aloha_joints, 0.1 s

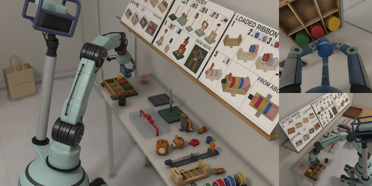R joints -43 19 74 -16 56 15, 508 392 120, 31 19 -93, 79 50 36, 37, tips 0 -28 146, 23 13 146, -22 12 146. Torso joints 8. Base. Camera -404 -1370 1065, 43 76 -48, 87 -49 0
[-0.757, 0.326, 1.297, -0.274, 0.985, 0.257, 0.26, 0.000, -0.028, 0.146, 0.023, 0.013, 0.146, -0.022, 0.012, 0.146, 0.008, 0.000, 0.000, 0.000]

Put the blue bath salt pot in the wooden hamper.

[-0.843, 0.348, 1.270, -0.257, 1.045, 0.260, 0.16, 0.000, -0.016, 0.142, 0.007, 0.004, 0.138, -0.006, 0.004, 0.139, 0.008, 0.000, 0.000, 0.000]
